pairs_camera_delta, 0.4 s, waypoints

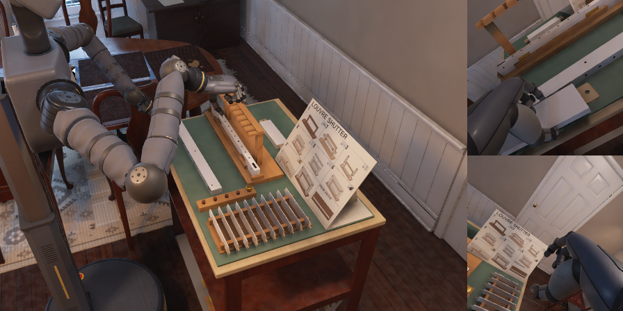R -4 -146 1300, 33 66 68, 87 -49 5, 36, tips 15 11 124, 15 82 125, 7 43 75, -10 40 66, -21 40 59. L -285 -98 1934, 12 86 50, -95 25 -21, 31, tips 15 -14 124, 15 -78 125, 6 -44 64, -10 -41 57, -21 -41 52. Base. Camera 1191, -1 -78 -63

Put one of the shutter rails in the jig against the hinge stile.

R: position x=+0 y=+0 z=+0 grip=+1 thumb thumb_x=+0 thumb_y=+0 thumb_z=+0 index index_x=+0 index_y=+0 index_z=+0 middle middle_x=+0 middle_y=+0 middle_z=+0 ring ring_x=+0 ring_y=+0 ring_z=+0 little little_x=+0 little_y=+0 little_z=+0 | L: position x=+14 y=-39 z=-55 rotation rx=+8.2 ry=+7.7 rz=+3.1 grip=-15 thumb thumb_x=+2 thumb_y=-31 thumb_z=-8 index index_x=+3 index_y=+30 index_z=-8 middle middle_x=+0 middle_y=-1 middle_z=-2 ring ring_x=-1 ring_y=-1 ring_z=-1 little little_x=+0 little_y=-1 little_z=-1
